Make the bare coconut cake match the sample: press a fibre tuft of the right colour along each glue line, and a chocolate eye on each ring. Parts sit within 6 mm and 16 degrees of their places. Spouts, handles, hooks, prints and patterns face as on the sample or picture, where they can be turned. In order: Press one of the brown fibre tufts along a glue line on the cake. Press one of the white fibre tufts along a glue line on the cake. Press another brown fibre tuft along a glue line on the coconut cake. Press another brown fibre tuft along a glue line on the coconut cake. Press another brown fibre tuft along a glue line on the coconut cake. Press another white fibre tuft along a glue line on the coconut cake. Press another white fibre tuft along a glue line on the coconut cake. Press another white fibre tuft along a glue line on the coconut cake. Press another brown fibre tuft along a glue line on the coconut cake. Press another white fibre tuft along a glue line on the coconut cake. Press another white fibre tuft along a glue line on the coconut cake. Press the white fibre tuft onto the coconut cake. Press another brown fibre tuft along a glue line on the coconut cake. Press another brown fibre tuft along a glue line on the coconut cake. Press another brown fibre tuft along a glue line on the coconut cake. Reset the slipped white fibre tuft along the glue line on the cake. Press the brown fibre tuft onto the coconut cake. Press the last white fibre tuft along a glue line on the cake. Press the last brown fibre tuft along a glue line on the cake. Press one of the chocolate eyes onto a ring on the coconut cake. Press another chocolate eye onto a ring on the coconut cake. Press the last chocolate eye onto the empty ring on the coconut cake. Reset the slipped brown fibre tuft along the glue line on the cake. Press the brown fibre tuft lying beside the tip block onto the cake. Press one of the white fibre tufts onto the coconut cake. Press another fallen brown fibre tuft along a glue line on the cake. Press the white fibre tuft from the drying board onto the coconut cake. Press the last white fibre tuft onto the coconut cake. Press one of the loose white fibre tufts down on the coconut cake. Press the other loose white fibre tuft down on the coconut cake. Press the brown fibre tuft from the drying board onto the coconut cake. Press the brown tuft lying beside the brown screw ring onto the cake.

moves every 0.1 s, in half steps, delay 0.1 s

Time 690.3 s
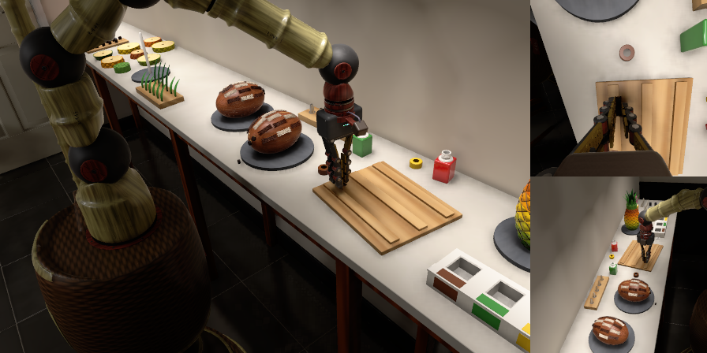C534 R529650467500600500590500544011e440527458

R496506499
R496514499
R496514499
R498510499
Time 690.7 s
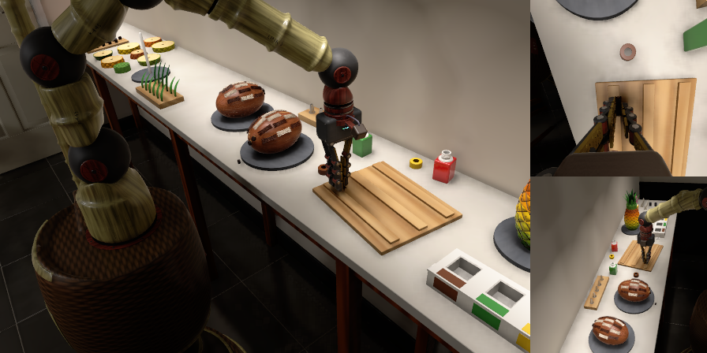C534 R529653467500600500590500544011e441527458

hold
R496502499500500500504
hold
R498498499500500500514
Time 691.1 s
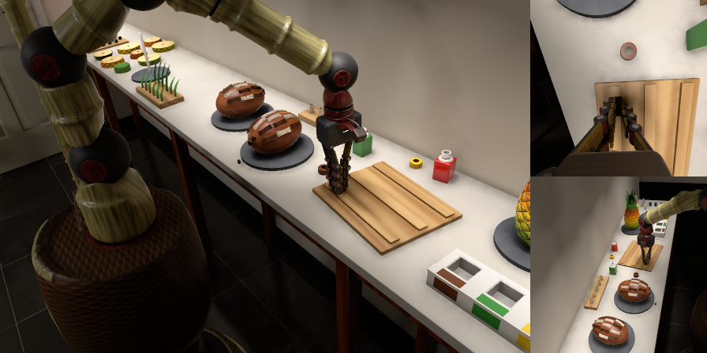C534 R529654467500600500590500544011e441528458

hold
R498494499
hold
R498496499501500498509
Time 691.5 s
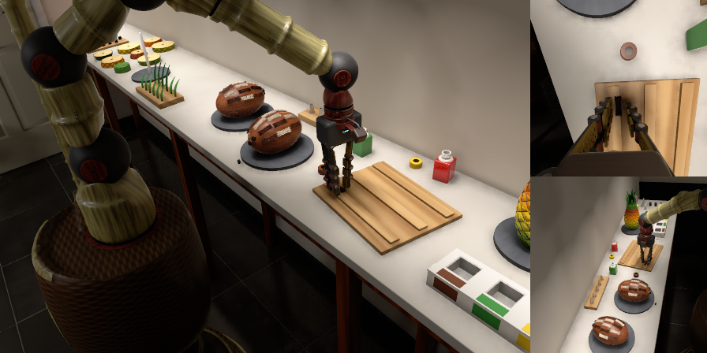C534 R529654467500600500590500544025e441528458

hold
hold
hold
R500496500
R505496503
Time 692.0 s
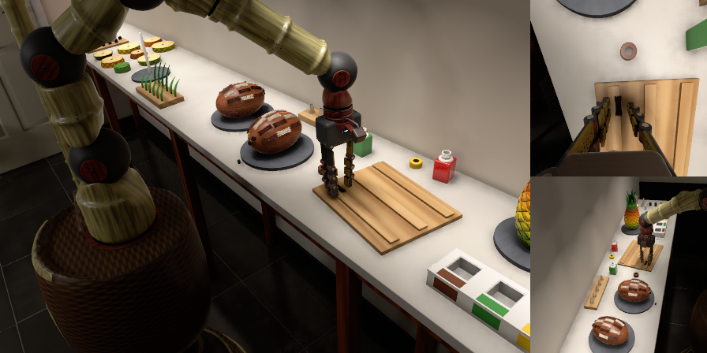C534 R529654467500600500590500544034e441528458

R513496507
R513498507
R507498504
R505496503
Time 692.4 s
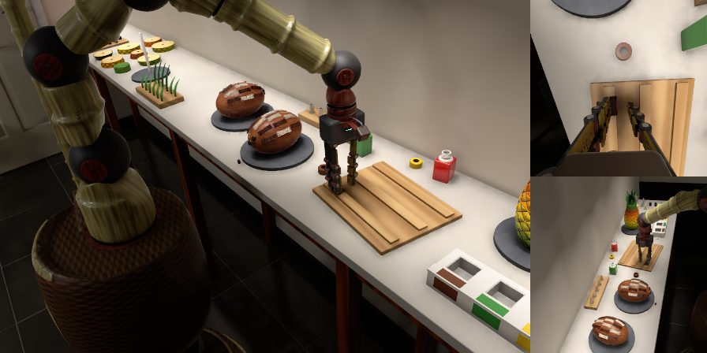C534 R531654468500600500590500544034e443528459

R503494503
R503496503
R505498503
R505498503
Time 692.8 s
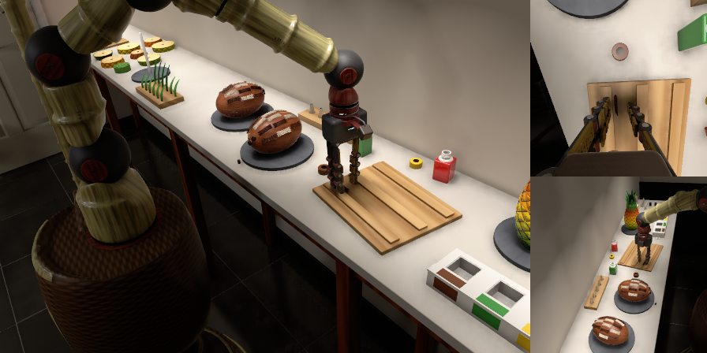C534 R533654469500600500590500544034e444529459

R505496503
R505496503
R505496503
R505498503
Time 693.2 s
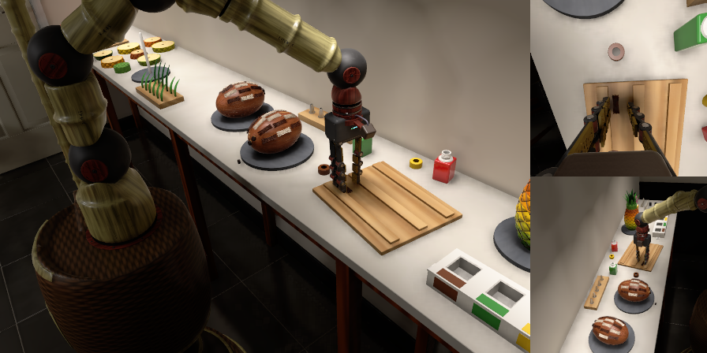C534 R534654470500600500590500544034e445529459

R505498503
R504498501
R500494500
R493488496
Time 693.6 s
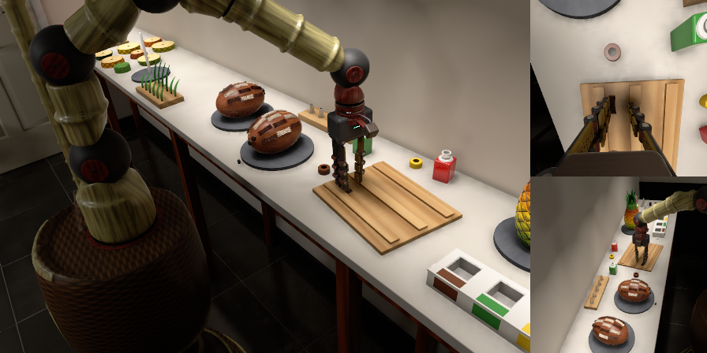C534 R536654470500600500590500544034e446530460

R489482495500500500492
R483482494
R483488494
R487492495
